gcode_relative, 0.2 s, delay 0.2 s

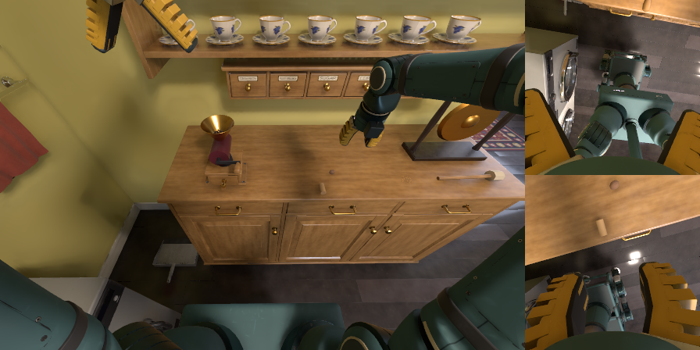R 542 -276 298, 18 -3 -98, -12 -99 1, 47. L 433 167 558, 0 0 -100, 0 -100 0, 87. Camera 88 -1 657, 67 -1 -75, -1 -100 0

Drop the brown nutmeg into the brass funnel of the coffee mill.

T1 G91 G1 X22.5 Y-6.4 Z-39.2 A0.1 B-2.2 C-1.2 S45.8
